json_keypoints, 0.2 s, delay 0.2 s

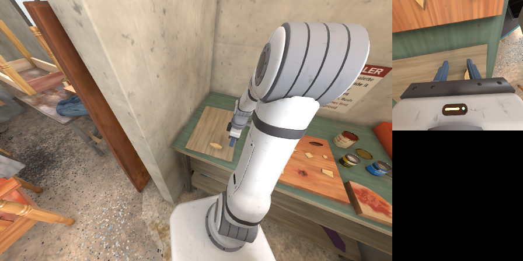R 396 -152 68, -1 0 -100, -80 59 0, 44. Base. Camera 2 134 627, 67 -14 -73, -21 -98 0
{"arm": {"points": [396.4, -152.2, 188.1, 421.4, -171.4, 67.9, 369.8, -133.2, 68.2]}, "base": [0.0, 0.0, 0.000]}

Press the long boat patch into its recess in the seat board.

{"arm": {"points": [418.4, -76.2, 178.1, 444.0, -94.1, 57.9, 391.8, -56.7, 58.4]}, "base": [-0.1, 0.0, 0.000]}
